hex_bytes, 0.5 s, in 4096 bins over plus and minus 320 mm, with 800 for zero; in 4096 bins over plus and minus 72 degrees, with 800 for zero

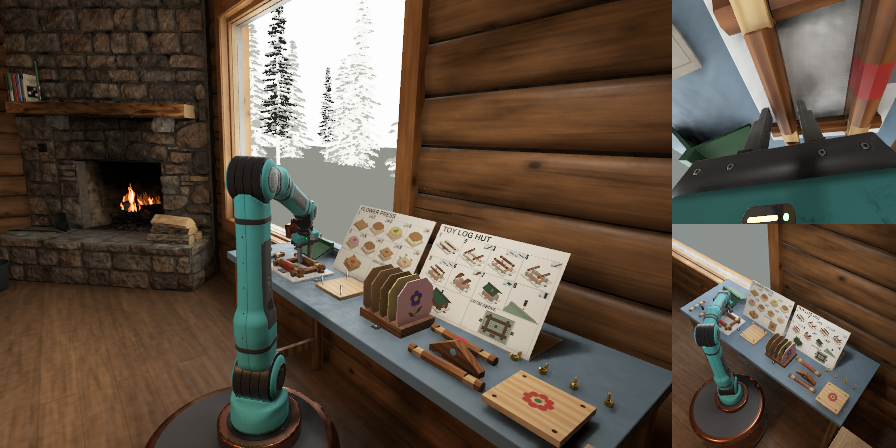R -122 498 1585, -2 98 22, -80 12 -58, 35. Base. Camera 540, 1 21 98, 100 -3 0

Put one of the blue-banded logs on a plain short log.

73B7FF70F81380B8829F4800800800
